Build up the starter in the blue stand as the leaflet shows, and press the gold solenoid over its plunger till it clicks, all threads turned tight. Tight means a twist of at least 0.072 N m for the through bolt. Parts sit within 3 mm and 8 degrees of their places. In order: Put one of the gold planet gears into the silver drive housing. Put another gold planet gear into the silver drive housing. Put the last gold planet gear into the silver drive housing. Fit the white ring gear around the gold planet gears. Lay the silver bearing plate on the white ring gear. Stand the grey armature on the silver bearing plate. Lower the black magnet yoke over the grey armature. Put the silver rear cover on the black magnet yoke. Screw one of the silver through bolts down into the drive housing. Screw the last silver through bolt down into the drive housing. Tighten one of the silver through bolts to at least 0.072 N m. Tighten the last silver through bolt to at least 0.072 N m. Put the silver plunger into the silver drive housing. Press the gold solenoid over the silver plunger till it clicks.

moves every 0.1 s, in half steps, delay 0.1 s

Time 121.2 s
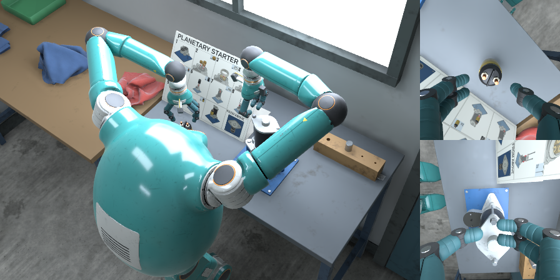C551 R513799525500600501560499580018t500482630i512517631m488517631e561739467 L449834551500600500400500497062t500540646i512461647m488461647e382763582

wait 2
Rt500498502i500502502m500502502
Rt500486511i500514511m500514511
Rt500468517i500535517m500535517
Rt500454514i500544514m500544514
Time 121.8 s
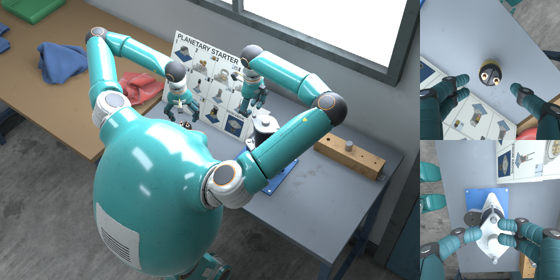C551 R513798525500600501560499580025t500478633i512520634m488520634e561739467 L450834551500600500400500497062t500540646i512461647m488461647e382763582

Rt500461506i500539506m500539506
Rt500472499
Ri500514498m500514498
hold
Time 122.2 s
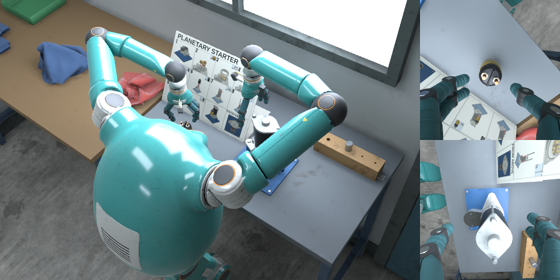C551 R513798525500600501560499580120t500431647i512567648m488567648e561739467 L450834551500600500400500497062t500540646i512461647m488461647e382763582

Rt500499499
R500500500500476500500t500508499i500492499m500492499
R499500498500430500500t500512500i500488500m500488500e502508503
R499500496500396500500t500511499i500490499m500490499
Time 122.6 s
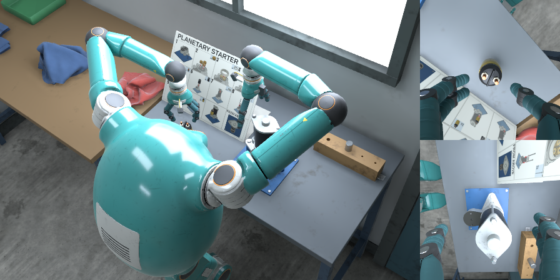C551 R513798525500600501554499584126t500427646i512572647m488572647e561739467 L450834551500600500400500497062t500540646i512461647m488461647e382763582

R499500496500386500500t500509499i500490499m500490499
R500498497500384500500t500507500i500489500m500489500
R502500496500384500500t500506500i500488500m500488500e504518502
R503500498502384499500t500506500i500488500m500488500
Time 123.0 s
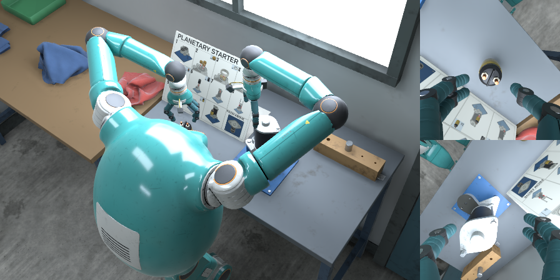C551 R512798524500600500477500597099t500441645i512557647m488557647e562744468 L450834551500600500400500497062t500540646i512461647m488461647e382763582

R503500498502384499500t500507500i500488500m500488500
R503502498500384500500t500507500i500488500m500488500
R506500501500382500500t500508500i500488500m500488500e504516502
R506500501500384500500t500509500i500488500m500488500
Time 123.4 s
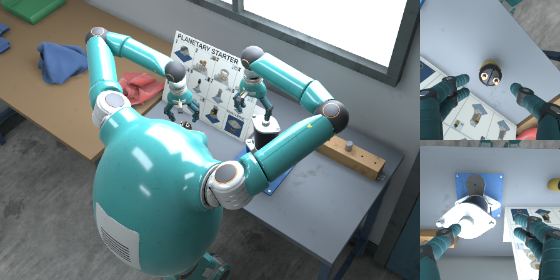C551 R513798524500600501411500546078t500448645i512543647m488543647e564748468 L449834550500600500400500497062t500540646i512461647m488461647e382763582

R506500501500384500500t500509500i500488500m500488500
R505500504500384500500t500509500i500488500m500488500
R506500505500384500500t500511500i500488500m500488500e499514506
R505500506500384500500t500512500i500488500m500488500e499512506
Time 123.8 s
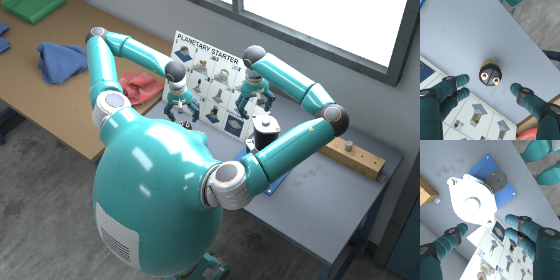C551 R514798524500600501407500462053t500459646i512529647m488529647e564752469 L450834550500600500400500497062t500540646i512461647m488461647e382763582

R504500505502384499500t500512500i500495500m500495500e500514507
R502502506502384499500t500512500i500495500m500495500
R501500509500382500500t500512500
R500498507500382500500t500502499i500496499m500496499
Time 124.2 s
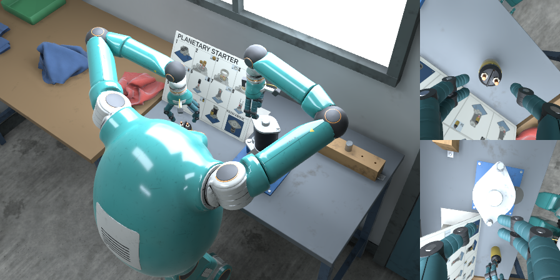C551 R515798525500600501468501405030t500473646i512519647m488519647e564756471 L449834550500600500400500497062t500540646i512461647m488461647e382763582

R500500507500384500500t500502499i500496499m500496499e496510508
R499502506500410500500t500505500i500498500m500498500
R500500503500456500500t500504500
Rt500504500
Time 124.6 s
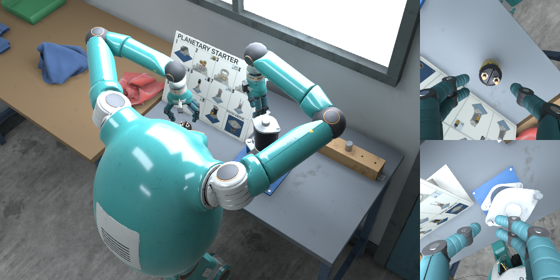C551 R515798527500600500546500411020t500478645i512515646m488515646e564758473 L450834551500600500400500497062t500540646i512461647m488461647e382763582

R500500500t500501500i500499500m500499500
Rt500503499i500496499m500496499
Rt500501500i500499500m500499500
Rt500503499i500497499m500497499
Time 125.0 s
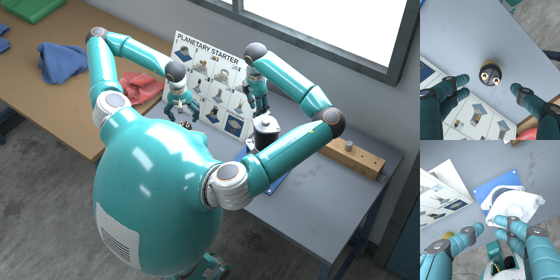C551 R515798527500600500550500414014t500483645i512513646m488513646e564759473 L450834551500600500400500497062t500540646i512461647m488461647e382763582

Rt500499500i500501500m500501500
Rt500501501i500502501m500502501
Rt500500501i500502501m500502501
hold
R500502500500498500500
R500508500
R500514500500496500500
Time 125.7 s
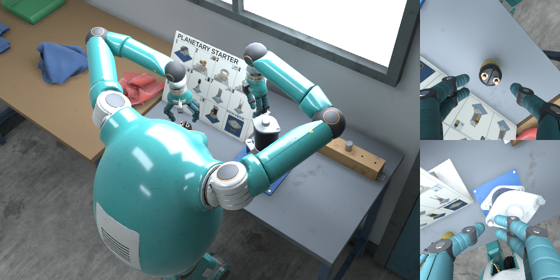C551 R515799527500600500551500414014t500484645i512514647m488514647e564759473 L450834551500600500400500497062t500540646i512461647m488461647e382763582

R500514500500496500500
R500514500500496500500
R500514500502496499500
R498514501500496500500t500505500i500494500m500494500
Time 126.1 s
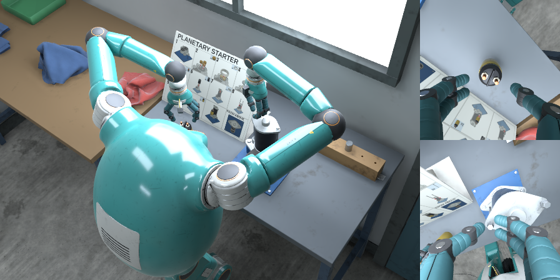C551 R515802527500600500553500415014t500484645i512514647m488514647e564761473 L450834551500600500400500497062t500540646i512461647m488461647e382763582

R500514500500496500500
R500512500500496500500t500505500i500494500m500494500
R500506500t500505500i500494499m500499499
R501504502t500501499i500498499m500497498
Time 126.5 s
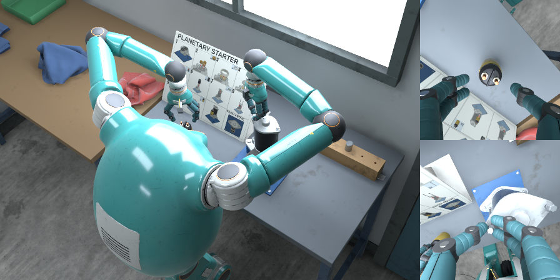C551 R515804527500600500556500417004t500488646i512509647m488511647e564762473 L450834550500600500400500497062t500540646i512461647m488461647e382763582

Rt500504497i500497498m500494497
R500502500t500505498m500493498
Rt500506498i500497499m500493498
R500500500500526500500t500504499i500499500
R500500497500574500500m500494498
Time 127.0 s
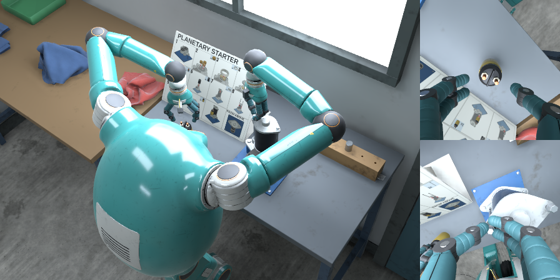C551 R515804527500600500556500417001t500490645i512505645m488510647e564763473 L450834550500600500400500497062t500540646i512461647m488461647e382763582

R501502494500606500500e503488490
R501502494500618500500t500504498i500499500m500493498
R499500496500620500500t500503498i500501500m500494498
R498502494500620500500t500504498i500499500m500493498
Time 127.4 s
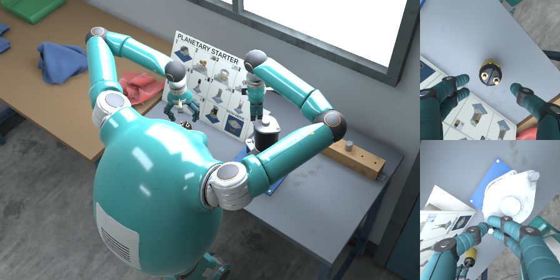C551 R515804526500600500491500400000t500490645i512504645m488510647e565761471 L450834551500600500400500497062t500540646i512461647m488461647e382763582

R496500495500620500500t500506497i500499499e502482496
R495500496500620500500t500507497i500498499m500492497
R495500496500620500500t500508497i500497499
R494500499500618500500t500509496m500491496
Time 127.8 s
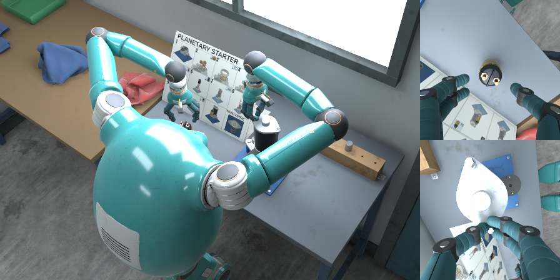C551 R515805525500600501417501444000t500490645i512503645m488510647e565758470 L449834550500600500400500497062t500540646i512461647m488461647e382763582

R493500500500618500500i500498499e497482500
R493500500500620500500i500498499m500490496
R492500503500620500500
R494500505498620501500
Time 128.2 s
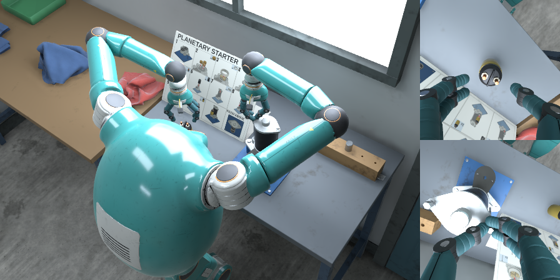C551 R514805525500600501404500529000t500490645i512501644m488509646e564754470 L450834550500600500400500497062t500540646i512461647m488461647e382763582

R495500506500620500500e494480502
R495500506500620500500e494478499
R498500507500620500500e494482499
R499500508501620502500
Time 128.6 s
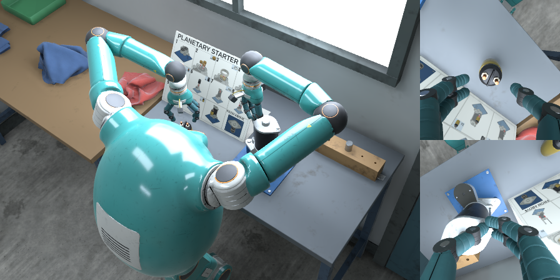C551 R513805526501600501462500592000t500490645i512501644m488509646e563751471 L450834550500600500400500497062t500540646i512461647m488461647e382763582

R500500507500618500500
R500500507500618500500e496480501
R502500506500620500500
R504500505500620500500
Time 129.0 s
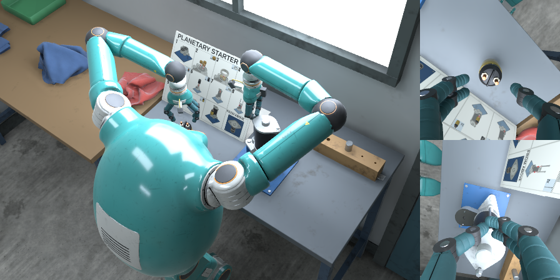C551 R513805527501600501547499588000t500490645i512501644m488509646e562747471 L450834550500600500400500497062t500540646i512461647m488461647e382763582

R504500505500620500500
R505500504501620502500e495478494
R505500504501620502500
R506500501500620500500
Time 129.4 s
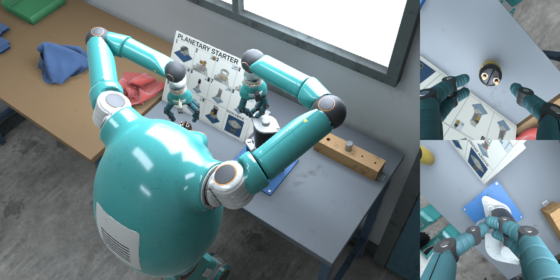C551 R514805528500600501598500519000t500490644i512501644m488509647e561743470 L450834550500600500400500497062t500540646i512461647m488461647e382763582

R504500502500594500500
R503500500500546500500
R501500502
hold
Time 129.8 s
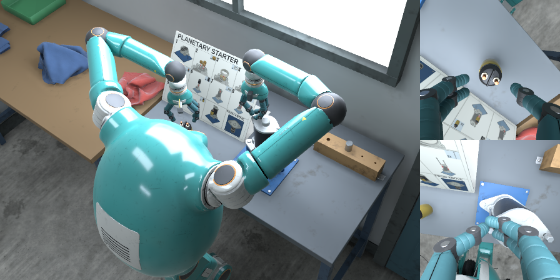C551 R515804527500600501590500456000t500491644i512501644m488510647e561741469 L450834550500600500400500497062t500540646i512461647m488461647e382763582

Rt500507497i500501500m500490496
Rt500503499i500501500m500495498
Rt500501500i500499500m500499500
Rt500499500i500501500m500501500
Rt500497500i500503500m500503500
Rt500496499i500504500m500504499
R500500500i500504500
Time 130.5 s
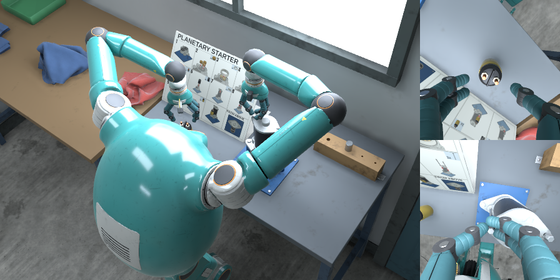C551 R515804528500600501590500456002t500488645i512503644m488512647e561741469 L450834551500600500400500497062t500540646i512461647m488461647e382763582

Rt500499500
Rt500499501i500507502
R500500500500474500500t500499501i500508502
R497500500500428500500t500498501i500507502e501506502
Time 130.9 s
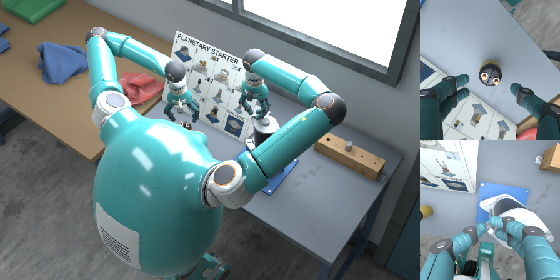C551 R515804528500600501591500458009t500486645i512508645m488515646e561741469 L450834551500600500400500497062t500540646i512461647m488461647e382763582

R496500501500394500500i500505501
R493500500500384500500i500503501
R493502500500382500500
R496500498500382500500
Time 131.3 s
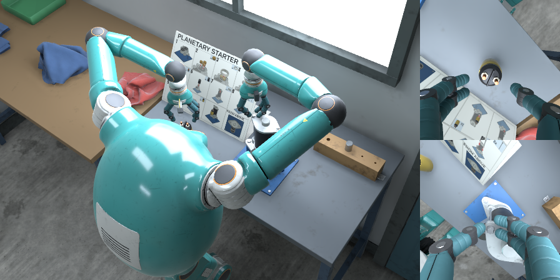C551 R513804528500600500595500532013t500484645i512514646m488515646e561744470 L449834551500600500400500497062t500540646i512461647m488461647e382763582

R496500495500382500500e504514502
R496500495500382500500
R496500495500382500500
R498500494500382500500
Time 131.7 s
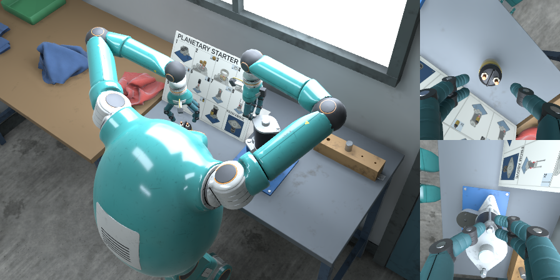C551 R513804527500600500536500593013t500484645i512515646m488515646e562748471 L450834550500600500400500497062t500540646i512461647m488461647e382763582

R501500494500382500500e505512496
R502500493500382500500
R502500496500382500500
R502502496500382500500
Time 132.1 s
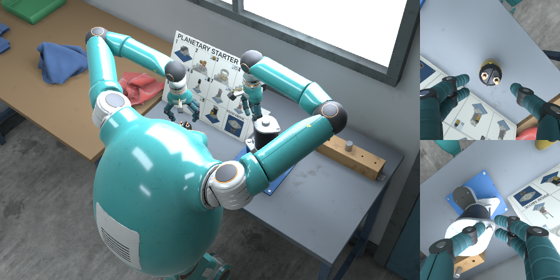C551 R513804526500600501451500587013t500484645i512515646m488515646e563751471 L450834551500600500400500497062t500540646i512461647m488461647e382763582

R505500496500382500500e505512496
R505500496500382500500
R506500498500384500500
R504500499500382500500
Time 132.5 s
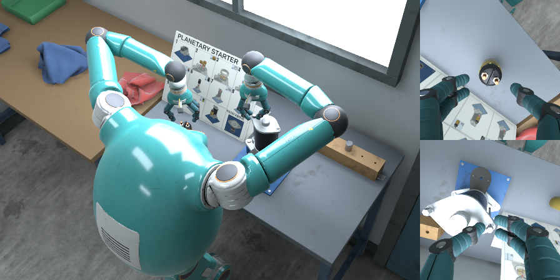C551 R514804525500600501402500519013t500484645i512515646m488515646e564754470 L450834551500600500400500497062t500540646i512461647m488461647e382763582

R506500501500382500500
R507500502500382500500e503510500
R505502504500382500500t500505500i500496500m500496500
R504500505500382500500
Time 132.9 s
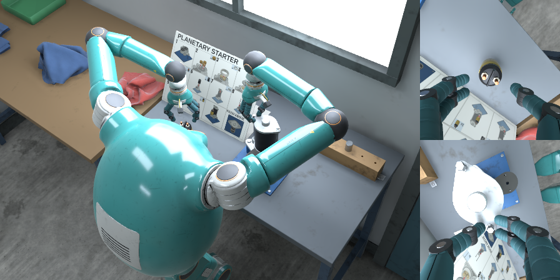C551 R515804525500600500422500437013t500484645i512515646m488515646e565758470 L450834550500600500400500497062t500540646i512461647m488461647e382763582

R502500506500382500500t500505500i500495500m500496500
R502500506502382499500t500499500i500495500m500496500e500510503
R501502504502382499500t500499500i500495500m500501500
R499500506500382500500i500495500m500501500
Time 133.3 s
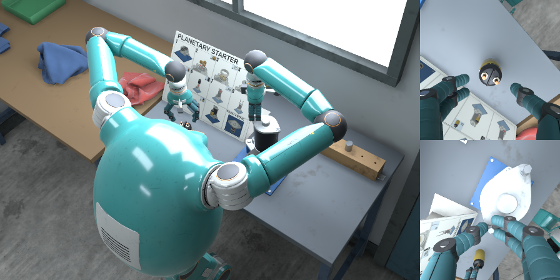C551 R515804526501600501499501400005t500488646i512509647m488512647e565761471 L449834551500600500400500497062t500540646i512461647m488461647e382763582

R499502506500408500500t500501500i500500499m500499500
R500500503500454500500t500505498i500498499m500495499
R502500499500514500500t500509496i500496497m500491497
R502500496500572500500t500509496i500495498e502486493
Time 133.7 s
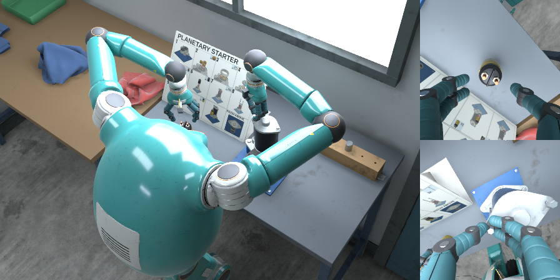C551 R515805527500600501548500412003t500489645i512506646m488512647e564763473 L450834551500600500400500497062t500540646i512461647m488461647e382763582

R501500494500608500500t500504499i500499500m500494498
R498500494500618500500
R498500494500620500500t500503499m500494498
R496500495500620500500t500505498i500499500m500493498e502484493
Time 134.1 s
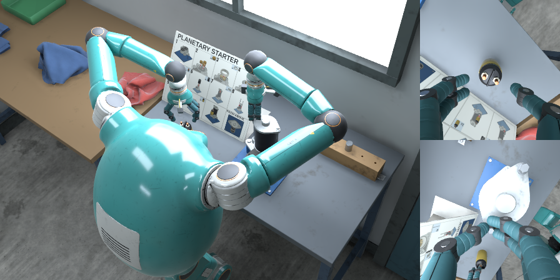C551 R515805526501600501473501404000t500490645i512504645m488511647e565761471 L450834551500600500400500497062t500540646i512461647m488461647e382763582

R496500495500620500500t500506497i500498499m500493497
R495500496500620500500t500507497i500497499m500492497
R493500498500620500500t500508496i500497498m500491496
R492500499501618502500e499484498
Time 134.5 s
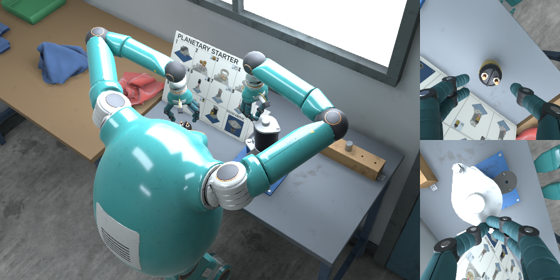C551 R515805525501600501408501461000t500491645i512502644m488510647e565758470 L450834550500600500400500497062t500540646i512461647m488461647e382763582

R493500500501620502500t500509497i500498499
R492500503498620501500
R494500505498620501500
R494500505500620500500t500509496e494480499
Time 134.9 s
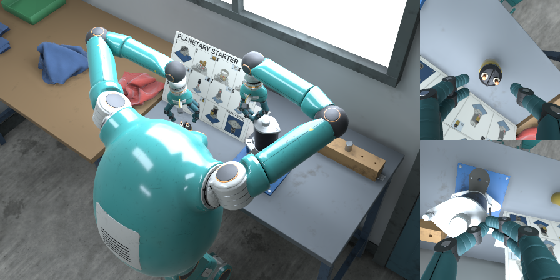C551 R514805525500600500411500546000t500491645i512501644m488510646e564755470 L450834550500600500400500497062t500540646i512461647m488461647e382763582

R495500506500618500500e494478499
R496500508500618500500e494480502
R497502510500620500500e497484502
R499500508500620500500e496484501
